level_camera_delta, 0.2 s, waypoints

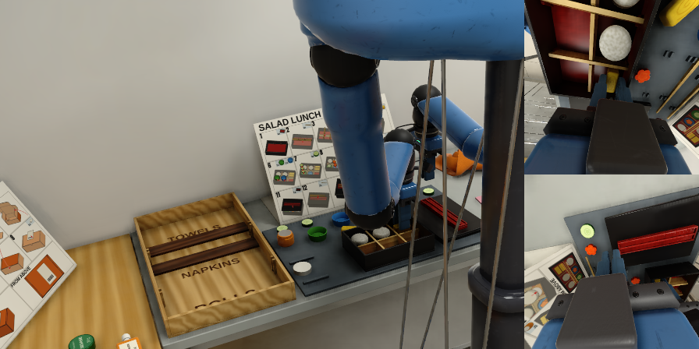R 363 811 1585, 0 100 0, 31 0 -95, 7. L 259 863 1431, 0 100 0, -32 0 95, 20. Base. Camera 1762, -5 43 90, 99 12 0

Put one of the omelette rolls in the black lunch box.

R500500499500500500501 L500503500500500500505 B500500500
